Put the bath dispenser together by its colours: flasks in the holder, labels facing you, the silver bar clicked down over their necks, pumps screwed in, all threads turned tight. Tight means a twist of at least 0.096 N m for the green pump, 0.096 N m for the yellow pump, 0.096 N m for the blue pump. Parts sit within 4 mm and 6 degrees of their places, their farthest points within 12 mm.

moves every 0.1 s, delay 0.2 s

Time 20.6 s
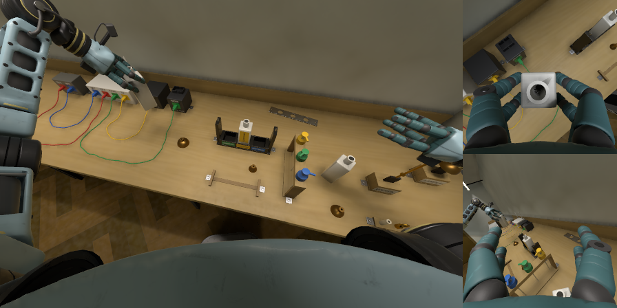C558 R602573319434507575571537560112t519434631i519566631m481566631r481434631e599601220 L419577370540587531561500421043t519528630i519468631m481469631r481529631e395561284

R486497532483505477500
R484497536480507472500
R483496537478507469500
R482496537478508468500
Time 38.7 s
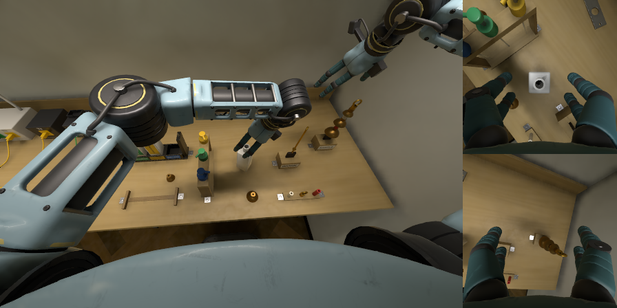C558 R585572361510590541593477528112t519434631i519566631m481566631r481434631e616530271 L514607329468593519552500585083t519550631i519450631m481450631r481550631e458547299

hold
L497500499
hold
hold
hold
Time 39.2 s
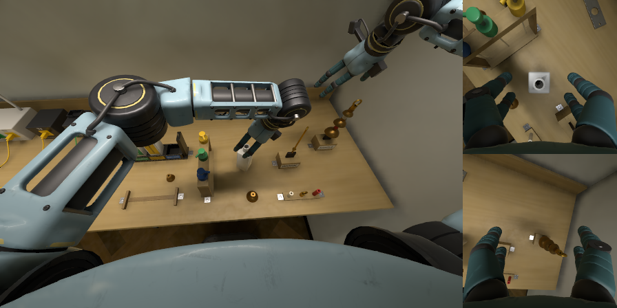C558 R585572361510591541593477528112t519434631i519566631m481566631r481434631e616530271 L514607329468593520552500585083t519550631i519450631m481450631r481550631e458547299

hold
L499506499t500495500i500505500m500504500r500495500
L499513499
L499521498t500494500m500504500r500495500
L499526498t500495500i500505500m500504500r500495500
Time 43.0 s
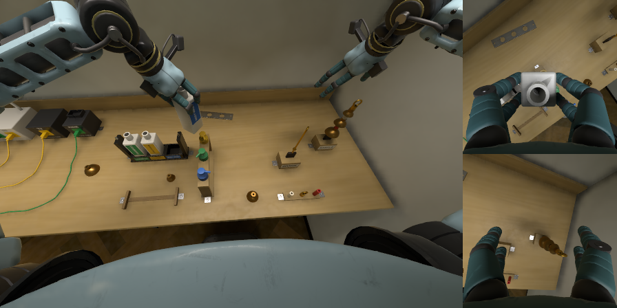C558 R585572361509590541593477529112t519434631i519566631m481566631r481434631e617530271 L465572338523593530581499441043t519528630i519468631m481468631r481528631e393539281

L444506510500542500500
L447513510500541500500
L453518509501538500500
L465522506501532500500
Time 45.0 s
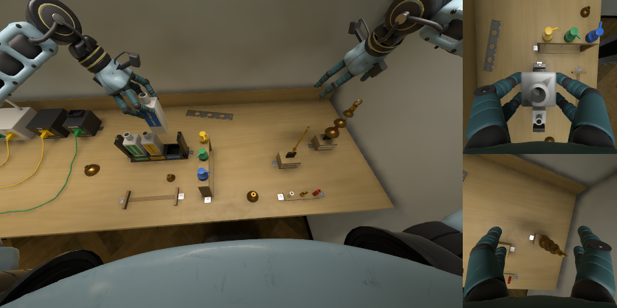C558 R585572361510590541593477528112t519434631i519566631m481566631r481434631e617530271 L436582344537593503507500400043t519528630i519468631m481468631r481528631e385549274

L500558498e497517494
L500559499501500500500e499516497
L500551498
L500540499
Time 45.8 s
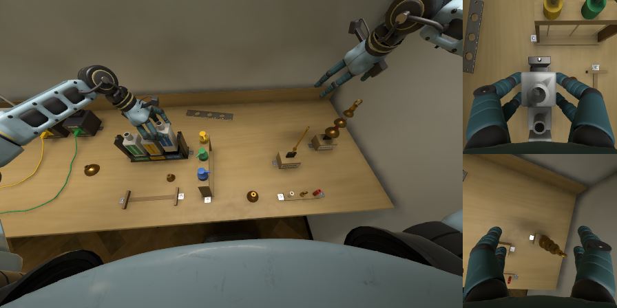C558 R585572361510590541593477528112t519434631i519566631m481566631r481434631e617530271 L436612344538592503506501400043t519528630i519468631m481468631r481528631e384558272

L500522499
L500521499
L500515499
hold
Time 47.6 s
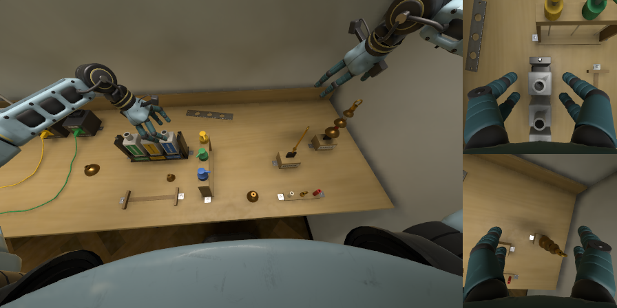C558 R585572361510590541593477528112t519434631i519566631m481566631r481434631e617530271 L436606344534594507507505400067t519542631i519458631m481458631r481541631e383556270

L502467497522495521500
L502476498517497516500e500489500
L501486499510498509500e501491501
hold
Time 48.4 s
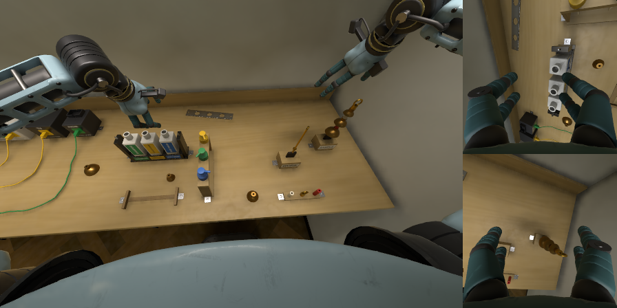C558 R585572361510591541593477528112t519434631i519566631m481566631r481434631e616530272 L436588344498591542506543410066t519541631i519458631m481458631r481541631e381547268

B503505500
B509515500
B516526500
L494502501500500500500 B521536500
B526544501
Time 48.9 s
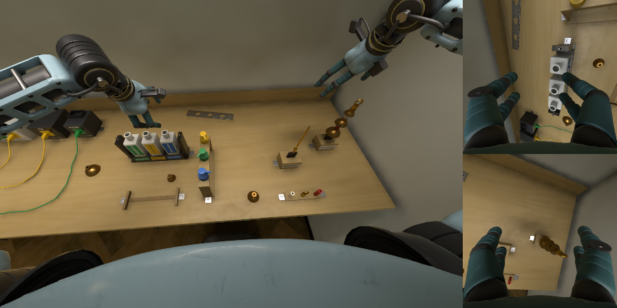C558 R585572362509590542593477528112t519434631i519566631m481566631r481434631e614530273 L435588344498591542506543410066t519541631i519458631m481458631r481541631e379547269

L497501500 B530551501
B533555501
B534558500
B534558500
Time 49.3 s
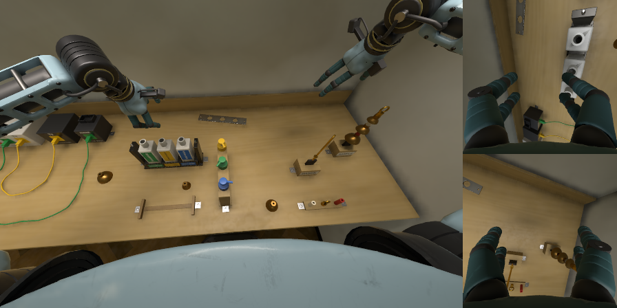C558 R585572362510590541593477529112t519434631i519566631m481566631r481434631e616529272 L435588344498591542506542410066t519541631i519458631m481458631r481541631e381547268

B533555500
B530550501
B526544501
B522537501
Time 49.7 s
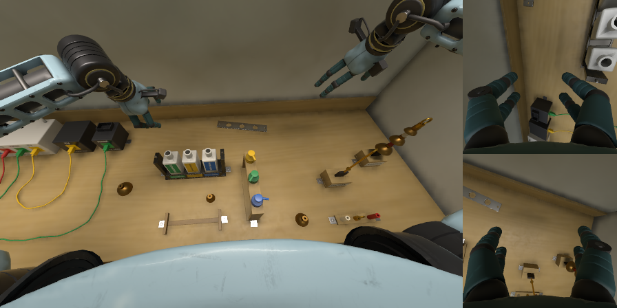C558 R585572361510591541593477529112t519434631i519566631m481566631r481434631e617530271 L436588344498591542506542410066t519541631i519458631m481458631r481541631e382547268

B516527500
B510516500
hold
hold
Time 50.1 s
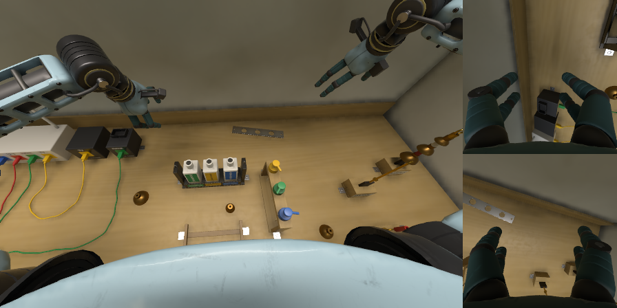C558 R585572361510590541593477528112t519434631i519566631m481566631r481434631e618530271 L436588343498591542506542410066t519541631i519458631m481458631r481541631e383547267

hold
hold
hold
L497501500
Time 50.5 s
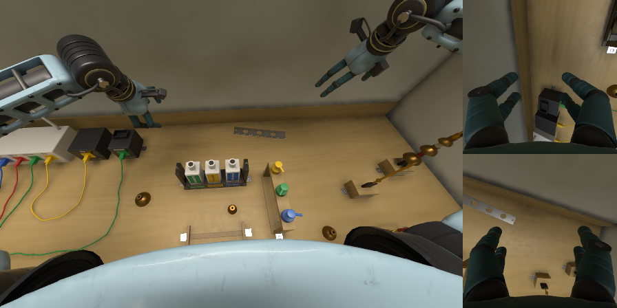C558 R585572361509590542593477528112t519434631i519566631m481566631r481434631e616530271 L436588344498590543506543410066t519541631i519458631m481458631r481541631e381547268

hold
hold
hold
hold
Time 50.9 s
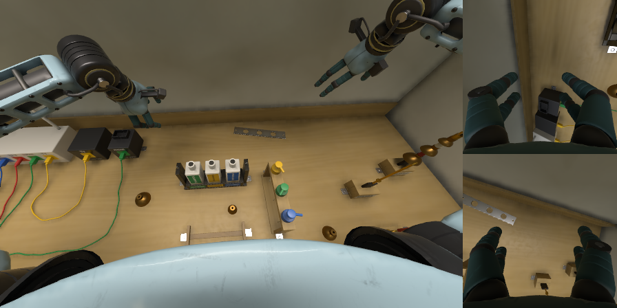C558 R585572362510591541593477528112t519434631i519566631m481566631r481434631e617530271 L436588344498591542506542410066t519541631i519458631m481458631r481541631e382547268

hold
hold
hold
R502499498500501501500
R506497498501504503500
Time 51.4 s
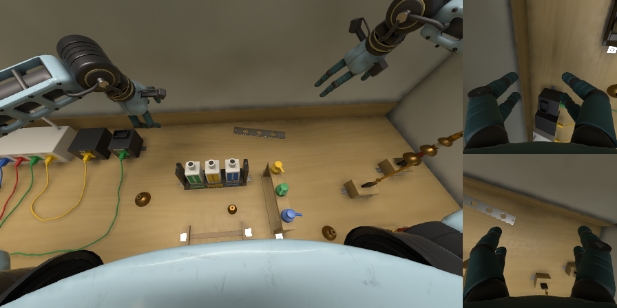C558 R585572361510590541593477528112t519434631i519566631m481566631r481434631e616530272 L436588344498591542506543410066t519541631i519458631m481458631r481541631e381547268

R512495498502507506500e504500492
R518494497503511510500e506501488
R524492496504515514500e509503482
R528492495505520519500e511507479
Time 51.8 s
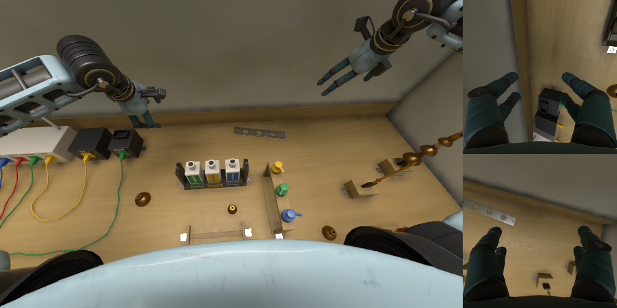C558 R587571361508590542595480525112t519434631i519566631m481566631r481434631e617530270 L436588344498591542506543410066t519541631i519458631m481458631r481541631e381547268

R531492495506523523500e512510476
R531494495507525528500e512514475
R529496496507526533500e512520475
R526498497507527537500e511526478
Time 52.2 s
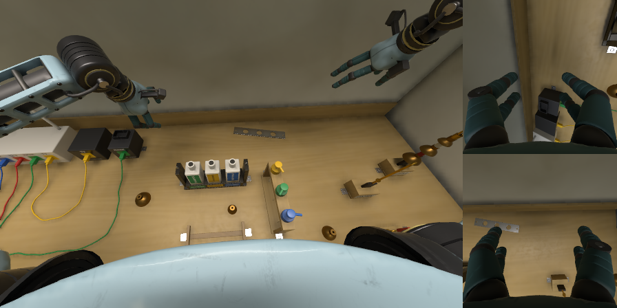C558 R597569360498588547600502501112t519434631i519566631m481566631r481434631e621532264 L436588344498591542506543410066t519541631i519458631m481458631r481541631e381547268

R522503499506525539500e510535480
R517511501504520538500
R511522503503511533500e503547495 Le500498501
R501537505501499523500e498552505
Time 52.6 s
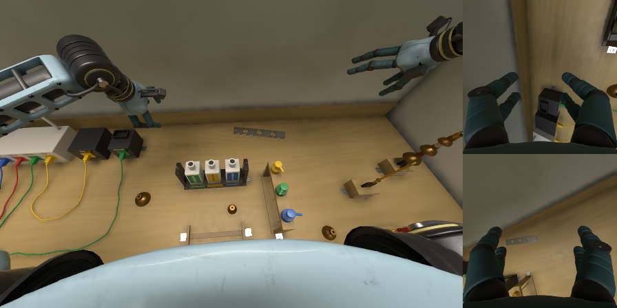C558 R605569360478579557586543474112t519434631i519566631m481566631r481434631e625541255 L436588344498591543506543410066t519541631i519458631m481458631r481541631e381547268

R486551507501484512500e492554518
R465560509502469501500e484554532
R441561511504456493500e476548545
R420553513507447488500e468539555
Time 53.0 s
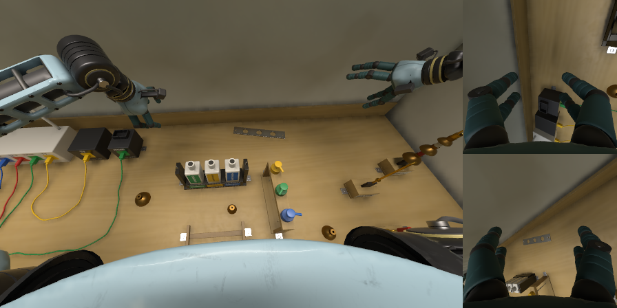C558 R605581362456570557573565477112t519434631i519566631m481566631r481434631e625558255 L436588344498590543506543410066t519541631i519458631m481458631r481541631e381547268

R404539514511440486500e460527564
R396523512514436484500e454512568
R395510509515436482500e450497569
R401500506514439480500e447482566
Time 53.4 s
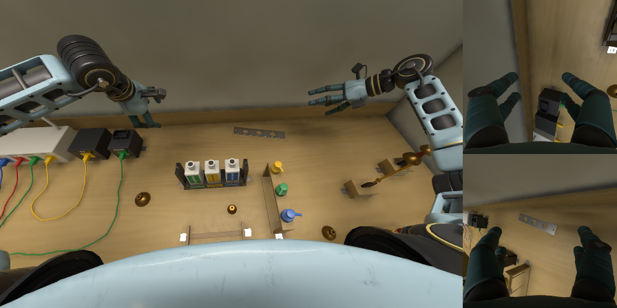C558 R578599366438573529578555529112t519434631i519566631m481566631r481434631e616572271 L436588344498591542506542410066t519541631i519458631m481458631r481541631e381547268

R413494504513445478500e445472561
R428490504510453476500e445464551
R445488505509462475500e448459542
R461486507507471474500e451457532
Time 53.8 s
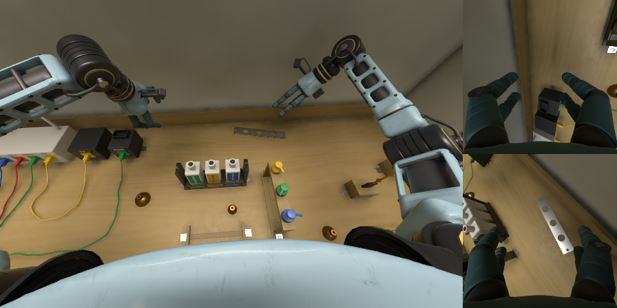C558 R547600368446584499548531582112t519434631i519566631m481566631r481434631e599569293 L436588343498591542506542410066t519541631i519458631m481458631r481541631e381547268

R475483509507478475500e456456524
R485481510507484476500e461460517
R493479510507488478500e466465510
R498479509507491481500e471471508
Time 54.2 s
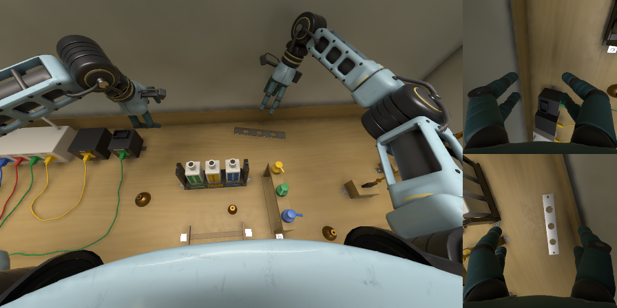C558 R534596371474596492523514596112t519434631i519566631m481566631r481434631e583555305 L436588343498591542506543410066t519541631i519458631m481458631r481541631e382547268

R501481507506493485500e478477504
R502484505505496489500e484483502
R502490502e490489501
hold
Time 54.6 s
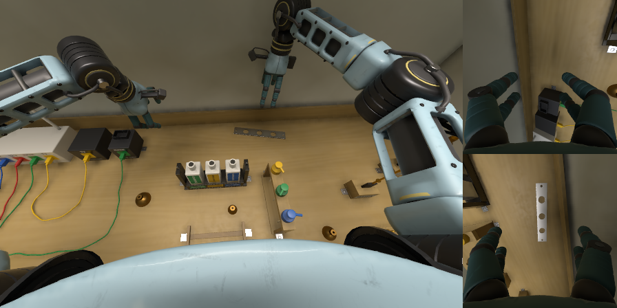C558 R534590374496600498514502599112t519434631i519566631m481566631r481434631e574545308 L436588343498591542506543410066t519541631i519458631m481458631r481541631e382547268

hold
hold
hold
hold
hold
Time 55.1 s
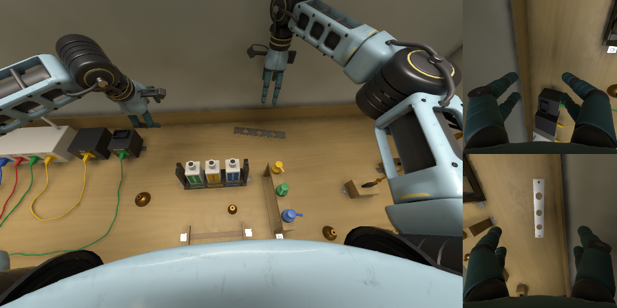C558 R534588375500600500513500599112t519434631i519566631m481566631r481434631e572542308 L436588343498591542506543410066t519541631i519458631m481458631r481541631e382547268

R501500497
hold
hold
R501499498
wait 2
R501507498t500508500i500492500m500492500r500508500
R501517498t500512500i500488500m500488500r500512500
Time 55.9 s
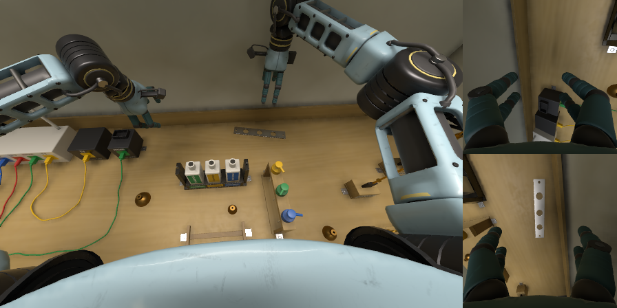C558 R534588374500600500513500599112t519434631i519566631m481566631r481434631e573542308 L436588343498591542506543410066t519541631i519458631m481458631r481541631e382547268

R501531498t500511500i500489500m500489500r500511500
R501542499t500511499i500489499m500489499r500511499
R501552499t500511500i500489500m500489500r500511500
R501557499t500510500i500489500m500489500r500511500
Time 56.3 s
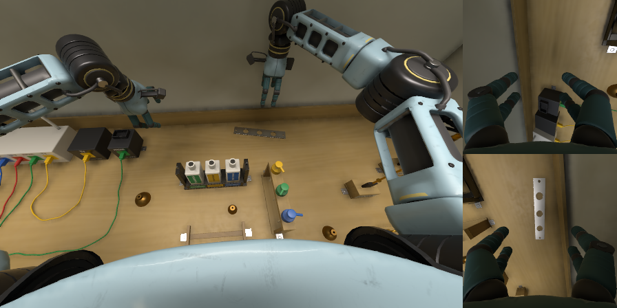C558 R534594374500600500513500599092t519446631i519555631m481555632r481445631e573544308 L436588343498591542506543410066t519541631i519458631m481458631r481541631e382547268

R501560498i500491501m500491501r500509501
R501560498t500522497i500466495m500466495r500534495
R500557498t500508499i500489499m500489499r500511499
R500552498t500496500i500505499m500505499r500495499
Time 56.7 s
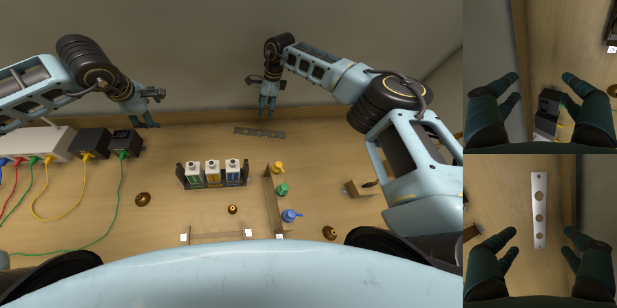C558 R534613374500600500513500599068t519458631i519542632m481542632r481458632e574552308 L436588343498591542506543410066t519541631i519458631m481458631r481541631e382547268

R501542499t500489501
R500530499
R501517499i500505500m500505500r500495500
hold
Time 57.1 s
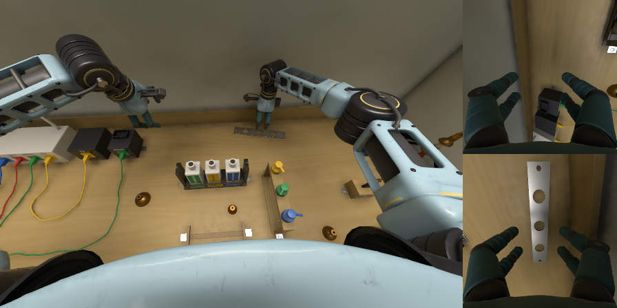C558 R534630374500600499513501599064t519459631i519539631m481539631r481461631e571560308 L436588343498591542506543410066t519541631i519458631m481458631r481541631e382547268

hold
hold
hold
R500506499t500505500i500495500m500495500r500505500
R500513499
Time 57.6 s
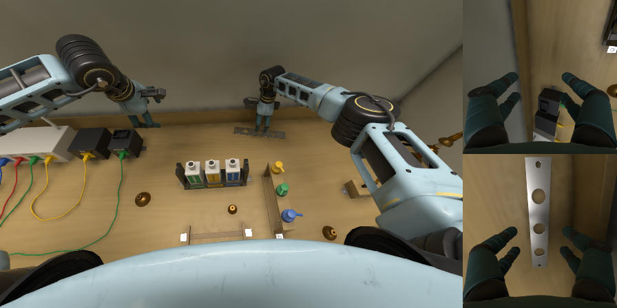C558 R534633374500600500513500599067t519458631i519542631m481542631r481458631e570562308 L436588343498591542506543410066t519541631i519458631m481458631r481541631e382547268

R500520498500499499500t500505500i500495500m500495500r500505500
R501523498t500505500i500495500m500495500r500505500
R501523499t500505500i500495500m500495500r500505500
R500521499t500505500i500495500m500495500r500505500
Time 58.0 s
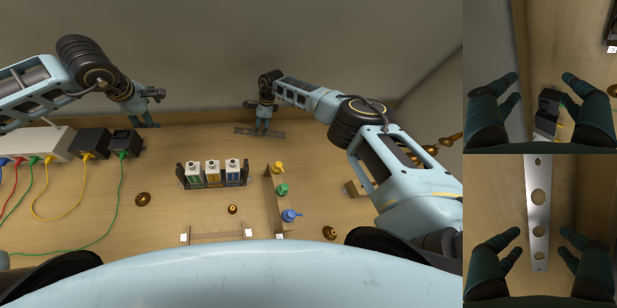C558 R534638374500600500513500599058t519463631i519537631m481537631r481463631e568564308 L436588343498591542506543410066t519541631i519458631m481458631r481541631e382547268

R501517499t500505500i500495500m500495500r500505500
R500513498t500505500i500495500m500495500r500505500
R501509498t500505500i500495500m500495500r500505500
R501505498t500505500i500495500m500495500r500505500
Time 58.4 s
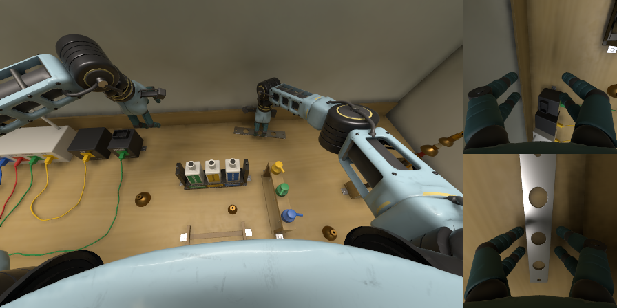C558 R534645375501600500512500599046t519469631i519532631m481532631r481468631e565567307 L436588343498591542506543410066t519541631i519458631m481458631r481541631e382547268

Rt500505500i500495500m500495500r500505500
Rt500499500i500495500m500495500r500499500
Ri500498500m500495500r500499500
R500500499t500504499i500495499m500495499r500506499
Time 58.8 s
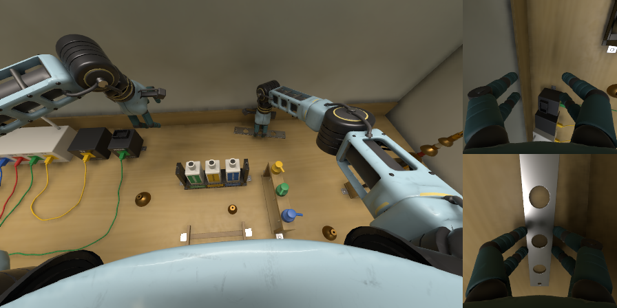C558 R534647375500600500512500599037t519474631i519527631m481527631r481473631e564569308 L436588343498590543506543410066t519541631i519458631m481458631r481541631e382547268

R500499498t500508498i500493498m500493498r500511498
R500498498m500494498
Rt500506499i500493498m500493498
R501498499t500504500i500493499m500493499r500507499
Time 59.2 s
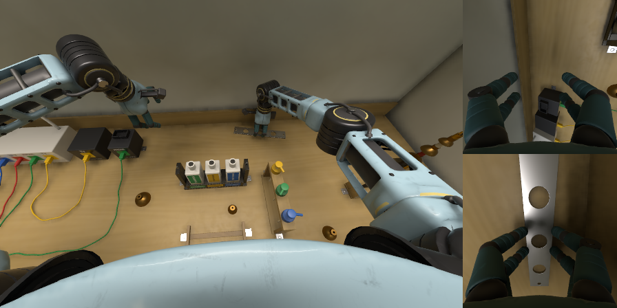C558 R534646375500600500512500599031t519476630i519524630m481523630r481476630e563569307 L436588343498591542506543410066t519541631i519458631m481458631r481541631e382547268

R501497499t500505499i500493498m500493498r500507498
R501496499i500491498m500491498r500509498
R501494498t500506498i500490497m500490497r500510497
R501492498t500507498i500489496m500489496r500512496
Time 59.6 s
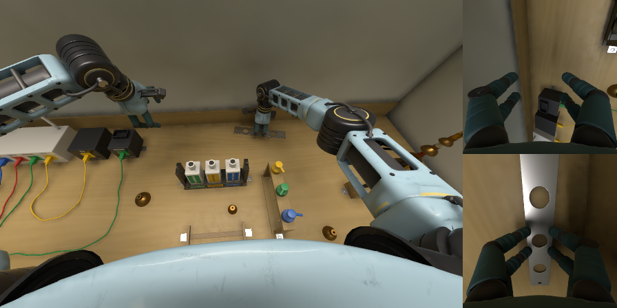C558 R534646375501600500512500599025t519479630i519521630m481520630r481479630e564568307 L436588343498591542506542410066t519541631i519458631m481458631r481541631e382547268

Rt500508498i500487496m500487496r500513496
Rt500509497i500486495m500486495r500514495
R501497498t500510497i500485495m500485495r500515495
Rt500511497i500483494m500483494r500517494
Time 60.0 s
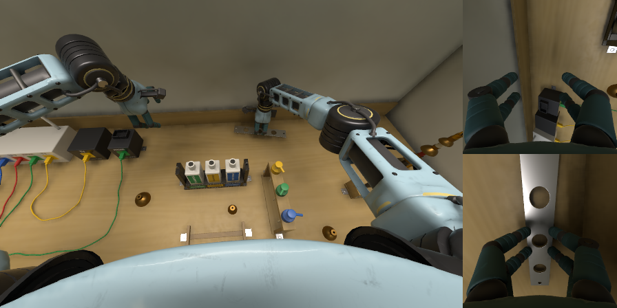C558 R534644375501600500512500599025t519479630i519521630m481520630r481479630e565567307 L436588343498590543506543410066t519541631i519458631m481458631r481541631e382547268

hold
R500499498t500512496i500481493m500481493r500519493
R500494498t500513495i500480492m500480492r500520492
R500485498t500514495i500478491m500478491r500522491
R498470495
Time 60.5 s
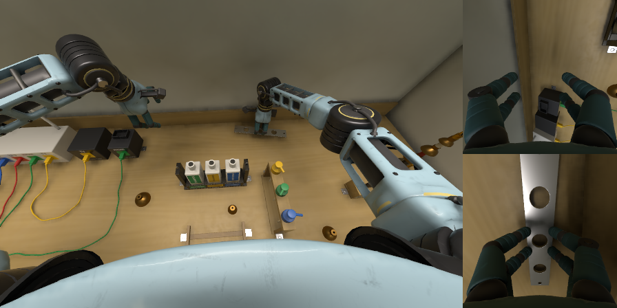C558 R534644374501600500512500599025t519479630i519521630m481520630r481479630e565567307 L436588343498591542506543410066t519541631i519458631m481458631r481541631e382547268

R494456490500499500500
R487447481500498500500
R480445472500497500500
R473448463500496500500
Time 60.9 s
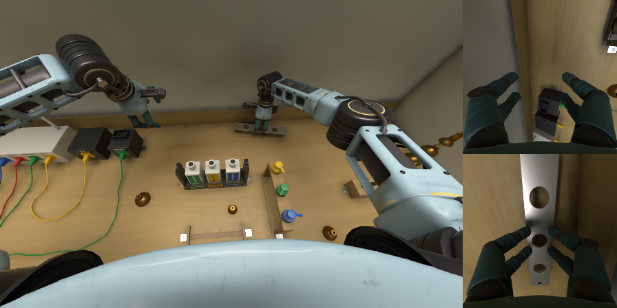C558 R534638374501600500512500599025t519479630i519521630m481520630r481479630e569563308 L436588343498591542506542410066t519541631i519458631m481458631r481541631e382547267

R468453457500496500500
R464460452499496500500
R462465450499496501500
R460470448499495501500
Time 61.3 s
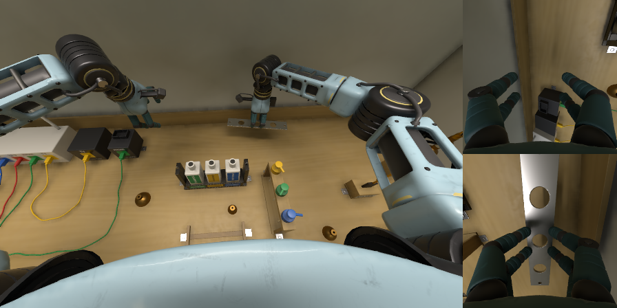C558 R525619363501600501508499600025t519479630i519521630m481520630r481479630e577555307 L436588343498591542506542410066t519541631i519458631m481458631r481541631e381547268

R459474446499495500500
R458478445499495500500
R458481444499496500500
R457484444499496500500
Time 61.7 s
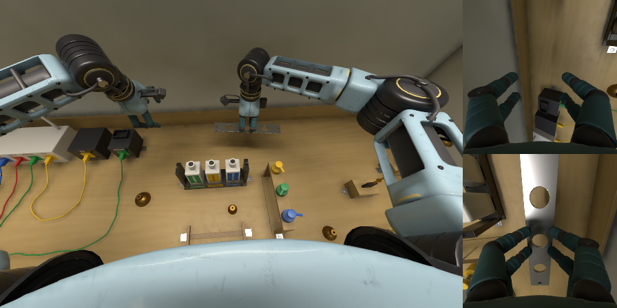C558 R512609347500600501503499600025t519479630i519521630m481520630r481479630e578551307 L436588343498591542506542410066t519541631i519458631m481458631r481541631e382547268

R457487443499496500500
R457491444499496500500
R459495446499496501500
R465500453499496501500
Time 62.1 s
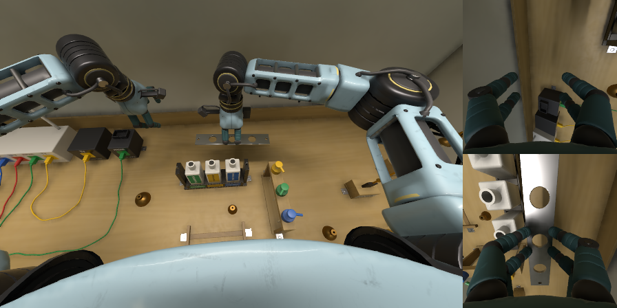C558 R498603329501600501498499600025t519479630i519521630m481520630r481479630e572549309 L436588343498591542506542410066t519541631i519458631m481458631r481541631e382547268

R474505464
R484507477500498500500
hold
R498502495
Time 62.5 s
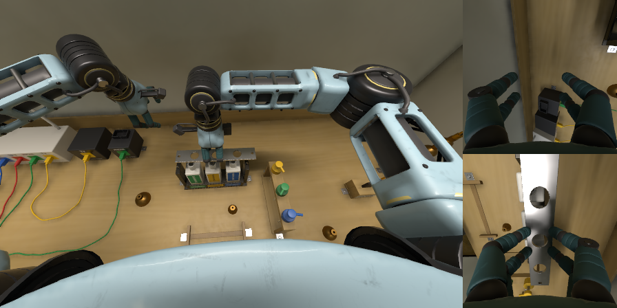C558 R487603315500600500495500600025t519479630i519521630m481520630r481479630e562549310 L436588344498591542506542410066t519541631i519458631m481458631r481541631e382547268

R500500498499499501500
hold
hold
hold
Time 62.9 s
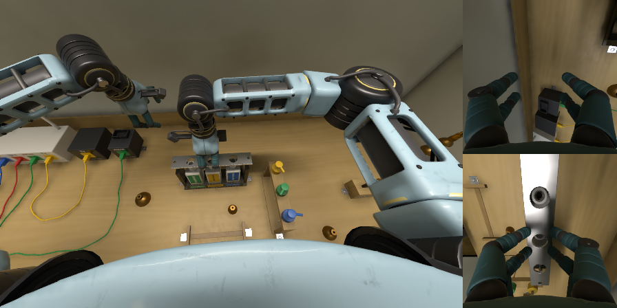C558 R483605311501600500493500600025t519479630i519521630m481520630r481479630e560549310 L436588344498591542506542410066t519541631i519458631m481458631r481541631e382547268

hold
hold
R502499499
R502499500
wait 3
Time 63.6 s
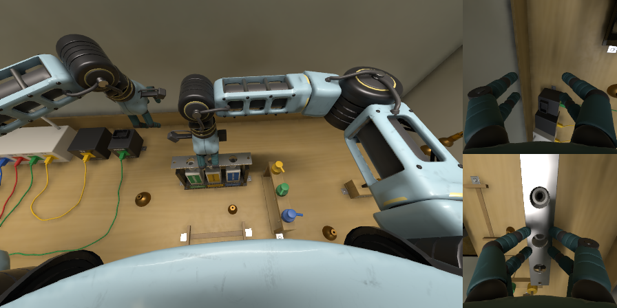C558 R483605311500600500493500600025t519479630i519521630m481520630r481479630e560550310 L436588344498591542506543410066t519541631i519458631m481458631r481541631e382547268

R501503499501500500500
R500508499
R500509499
R500507499501500500500
R501504499
